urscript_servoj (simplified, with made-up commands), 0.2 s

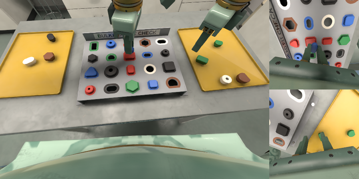R joints 126 54 -100 117 -112 109 -20, 470 -234 95, 1 1 -100, 74 -68 0, 40. L joints 115 13 -86 100 141 -117 23, 456 4 102, -1 2 -100, -97 24 1, 19. Torso joints 199. Base. Head -2 66. Camera 190 -2 358, 41 -2 -91, -4 -100 0
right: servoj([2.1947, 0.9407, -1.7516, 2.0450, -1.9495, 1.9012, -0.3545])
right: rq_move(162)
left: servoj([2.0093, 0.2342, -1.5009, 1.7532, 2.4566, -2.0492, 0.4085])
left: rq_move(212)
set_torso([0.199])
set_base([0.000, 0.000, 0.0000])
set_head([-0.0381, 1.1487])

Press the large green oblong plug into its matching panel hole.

right: servoj([2.2090, 1.0449, -1.7982, 2.0727, -1.9746, 1.8947, -0.5179])
left: servoj([1.9992, 0.0986, -1.5094, 1.5989, 2.4174, -2.0266, 0.5377])
left: rq_move(255)
